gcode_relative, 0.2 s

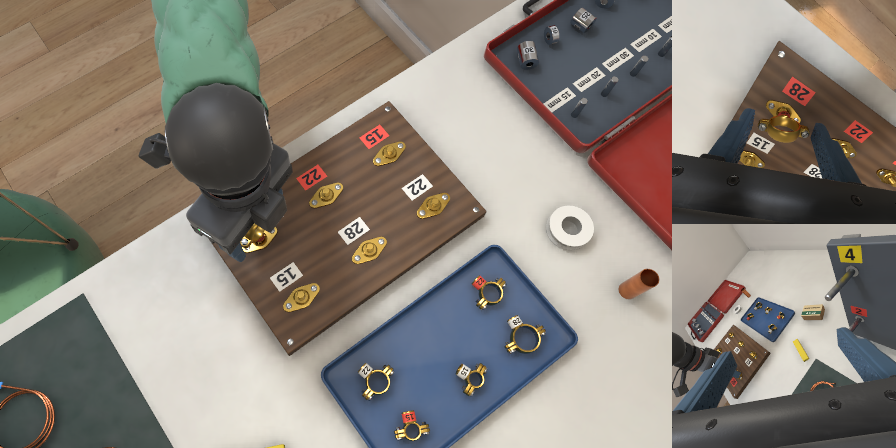R 596 -404 291, 86 11 -49, -5 -95 -31, 110. L 754 -86 62, 0 0 -100, 52 85 0, 63. Camera 860 -332 708, -2 36 -93, 100 3 -1

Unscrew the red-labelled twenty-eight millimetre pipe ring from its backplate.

T2 G91 G1 X0.0 Y0.0 Z0.0 A0.0 B0.0 C-0.2 S62.7
